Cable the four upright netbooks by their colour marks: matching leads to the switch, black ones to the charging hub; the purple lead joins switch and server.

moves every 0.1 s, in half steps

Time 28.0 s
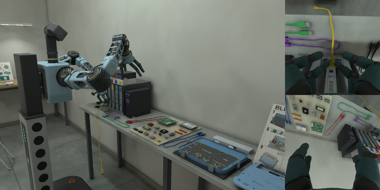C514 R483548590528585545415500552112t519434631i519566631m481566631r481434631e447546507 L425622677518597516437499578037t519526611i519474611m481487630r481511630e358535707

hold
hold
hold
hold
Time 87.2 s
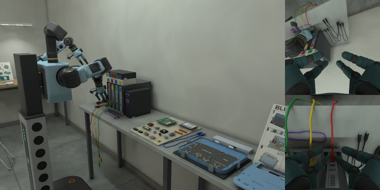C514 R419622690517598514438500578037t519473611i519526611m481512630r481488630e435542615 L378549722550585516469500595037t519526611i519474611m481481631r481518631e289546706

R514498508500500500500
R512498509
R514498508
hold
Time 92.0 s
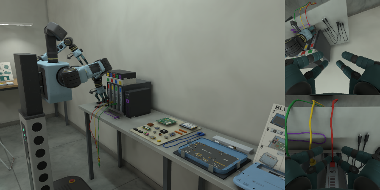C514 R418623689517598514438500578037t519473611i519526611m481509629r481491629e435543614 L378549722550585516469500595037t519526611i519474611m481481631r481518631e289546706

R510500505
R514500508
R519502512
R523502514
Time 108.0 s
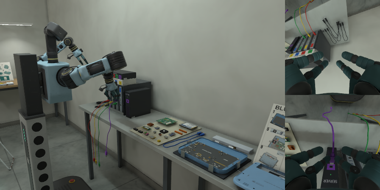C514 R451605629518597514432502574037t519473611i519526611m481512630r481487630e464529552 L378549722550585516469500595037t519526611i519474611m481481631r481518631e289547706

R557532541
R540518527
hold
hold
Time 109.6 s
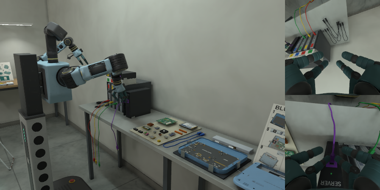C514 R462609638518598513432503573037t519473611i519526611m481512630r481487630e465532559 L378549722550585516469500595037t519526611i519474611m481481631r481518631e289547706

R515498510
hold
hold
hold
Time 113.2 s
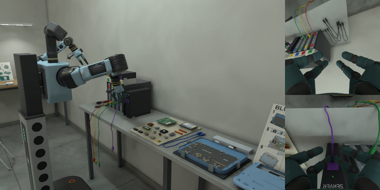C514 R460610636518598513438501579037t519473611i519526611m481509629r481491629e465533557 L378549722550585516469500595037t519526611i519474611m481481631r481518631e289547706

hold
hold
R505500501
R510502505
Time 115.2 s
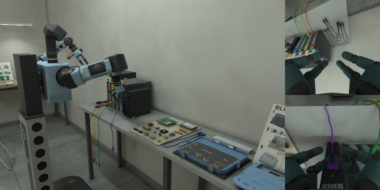C514 R461610637517598513438501579037t519473611i519526611m481509629r481491629e465532559 L378549722550585516469500595037t519526611i519474611m481481631r481518631e289547706

hold
Rm500496497r500504497
Rm500509498r500491498
hold
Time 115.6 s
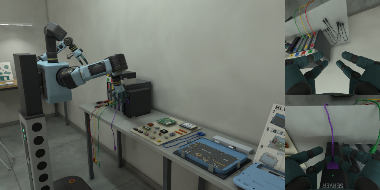C514 R461610637517598513438501579037t519473611i519526611m481511628r481490628e465532559 L378549722550585516469500595037t519526611i519474611m481481631r481518631e289547706

R502498499m500509498r500491498
Rm500509500r500491500
Rm500503503r500496503
Rm500499504r500500504
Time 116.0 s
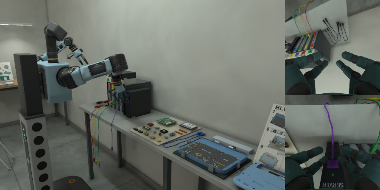C514 R462609638518598513438501579037t519473611i519526611m481521627r481480627e465532558 L378549722550585516469500595037t519526611i519474611m481481631r481518631e289547706

hold
Rm500498502r500502502
hold
hold
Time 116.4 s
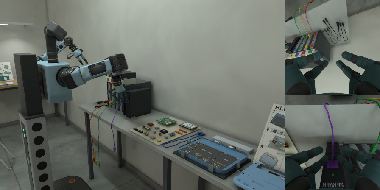C514 R462609638518598513438501579037t519473611i519526611m481519630r481481631e465532558 L378549722550585516469500595037t519526611i519474611m481481631r481518631e289547706

hold
hold
hold
hold
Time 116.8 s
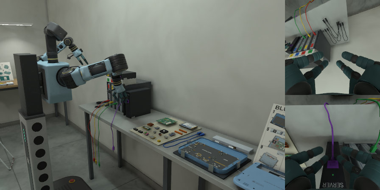C514 R462609637518598513438501579037t519473611i519526611m481519631r481481631e465532558 L378549722550585516469500595037t519526611i519474611m481481631r481518631e289547706

hold
hold
hold
hold
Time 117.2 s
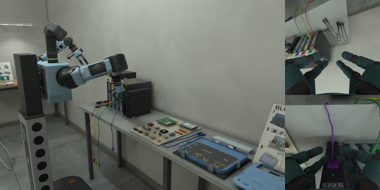C514 R462609638518598513438501579037t519473611i519526611m481519631r481481631e465532558 L378549722550585516469500595037t519526611i519474611m481481631r481518631e289547706

hold
hold
hold
hold
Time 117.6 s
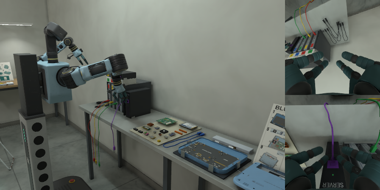C514 R462609638518598513438501579037t519473611i519526611m481519631r481481631e465532558 L378549722550585516469500595037t519526611i519474611m481481631r481518631e289547706

hold
hold
hold
hold
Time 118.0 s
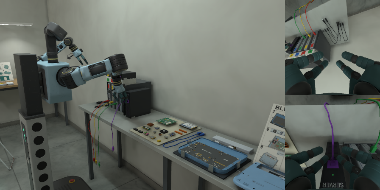C514 R462609638518598513438501579037t519473611i519526611m481518631r481481631e465532558 L378549722550585516469500595037t519526611i519474611m481481631r481518631e289547706

hold
hold
hold
hold
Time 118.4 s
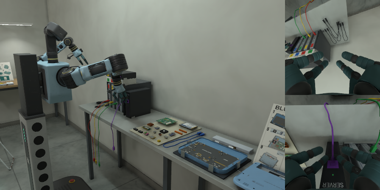C514 R462609638518598513438501579037t519473611i519526611m481519631r481481631e465532558 L378549722550585516469500595037t519526611i519474611m481481631r481518631e289547706

hold
hold
hold
hold
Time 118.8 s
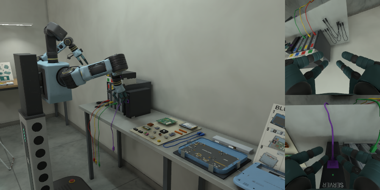C514 R462609638518598513438501579037t519473611i519526611m481519631r481481631e465532558 L378549722550585516469500595037t519526611i519474611m481481631r481518631e289547706

hold
R492478491
R485452483
R482424469503498498500
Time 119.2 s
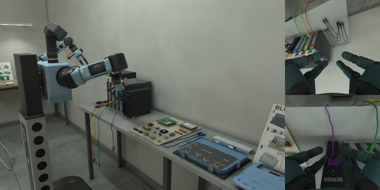C514 R460605636518597513438500579037t519473611i519526611m481518631r481481631e465531557 L378549722550585516469500595037t519526611i519474611m481481631r481518631e289547706

R487408454504494495500e485468437
R507400433506488494500
R530398417507484491500
R547402407507482491500
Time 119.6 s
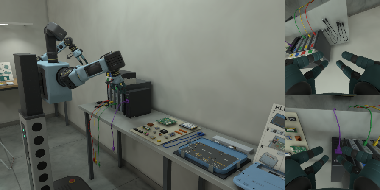C514 R462588626521596519433500574037t519473611i519526611m481518631r481482631e462528542 L378549722550585516469500595037t519526611i519474611m481481631r481518631e289547706

R557404401508480490500
R557404401512480488500
R555400402513478487500
R551396402517478485500
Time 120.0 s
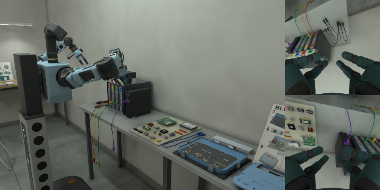C514 R472572610524593529425499566037t519473611i519526611m481518631r481482631e456535521 L378549721550585516469500595037t519526611i519474611m481481631r481518631e289547706

R547396404519476484500
R545398408519478484500
R542404414517480485500
R534420428514484489500
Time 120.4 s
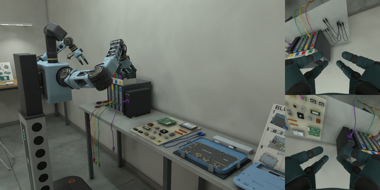C514 R479555595527587542417499556037t519473611i519526611m481518631r481482631e449545509 L378549721550585516469500595037t519526611i519474611m481481631r481518631e289547706

R527438444509490492500
R516462465
R508480481501498497500
hold
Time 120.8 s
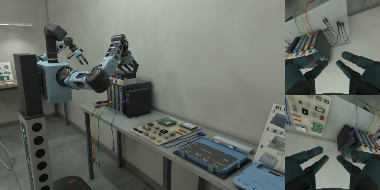C514 R482549590527585545415499553037t519473611i519526611m481518631r481482631e446547506 L378549721550585516469500595037t519526611i519474611m481481631r481518631e289547706

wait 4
R498500501
hold
hold
R497500499
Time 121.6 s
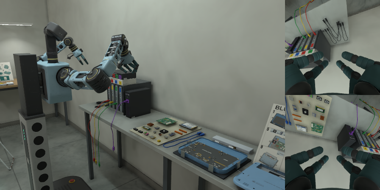C514 R482549590528585545415500553037t519473611i519526611m481518631r481482631e447547506 L378549721550585516469500595037t519526611i519474611m481481631r481518631e289547706

hold
hold
B500498500
B502491500
B504482500
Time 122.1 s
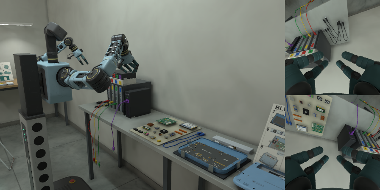C514 R482548589528585545415500553037t519473611i519526611m481518631r481482631e448547505 L379549721550585516469500595037t519526611i519474611m481481631r481518631e290547705

B506472500
B508463500
B510455500
B511448500
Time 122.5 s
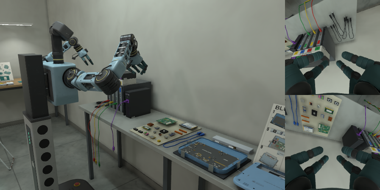C514 R497549577528585545415500553037t519473611i519526611m481518631r481482631e460547496 L393549709550585516469500595037t519526611i519474611m481481631r481518631e302546696

B512443500
B513438500
B513435500
B514433500
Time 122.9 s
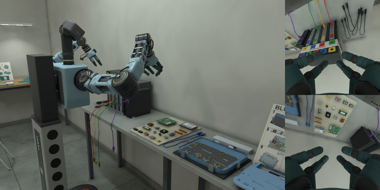C514 R519549560528585545415500553037t519473611i519526611m481518631r481482631e480547478 L415549691550585516469500595037t519526611i519474611m481481631r481518631e323547678

B514433500
B514434500
B513436500
B513440500
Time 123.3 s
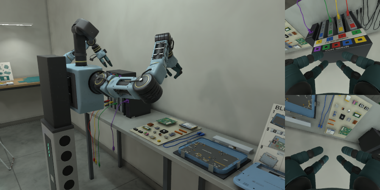C514 R541549541528585545415500553037t519473611i519526611m481518631r481482631e503547460 L437549672550585516469500595037t519526611i519474611m481481631r481518631e345547660

B512445500
B510451500
B508458500
B507467500
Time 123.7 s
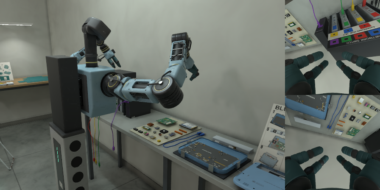C514 R557549527527585545415499553037t519473611i519526611m481518631r481482631e520547445 L453548659550585517469500595037t519526611i519474611m481481631r481518631e362547645

B505476500
B503485500
hold
hold
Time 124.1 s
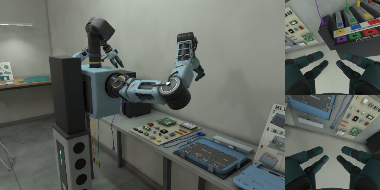C514 R561549524527585545415499553037t519473611i519526611m481518631r481482631e526547441 L457548655550585517469500595037t519526611i519474611m481481631r481518631e368547640

Rt500501501i500499501 B500500500
Rt500510509i500493504
Rt500510509i500493504
Rt500511508i500493504
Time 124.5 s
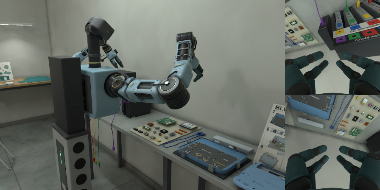C514 R561549524528585545415500553023t519482620i519521614m481518631r481482631e525547441 L457549655550585516469500595037t519526611i519474611m481481631r481518631e368547641

Rt500508507i500493504
Rt500503508i500492504
Rt500496508i500492503
Ri500492503
